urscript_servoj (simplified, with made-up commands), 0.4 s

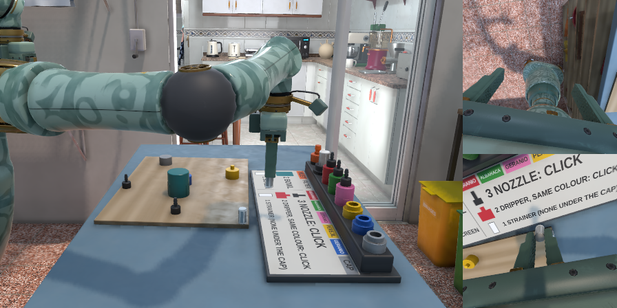R joints 88 100 -71 99 -126 118 36, 351 -583 123, 1 1 -100, -97 -24 -1, 16. L joints 128 35 -94 108 153 -115 111, 440 130 231, 0 0 -100, 0 -100 0, 110. Torso joints 266. Base. Camera -382 -745 384, 91 30 -30, 32 -95 1
right: servoj([1.5322, 1.7426, -1.2359, 1.7243, -2.1943, 2.0531, 0.6277])
right: rq_move(218)
left: servoj([2.2329, 0.6081, -1.6493, 1.8788, 2.6693, -2.0097, 1.9375])
left: rq_move(0)
set_torso([0.266])
set_base([0.000, 0.000, 0.0000])

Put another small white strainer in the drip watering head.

right: servoj([1.4561, 1.6354, -1.0882, 1.2965, -2.3547, 2.1718, 0.2307])
right: rq_move(224)
left: servoj([2.2330, 0.6074, -1.6497, 1.8777, 2.6698, -2.0102, 1.9374])
set_base([0.000, 0.000, 0.0001])
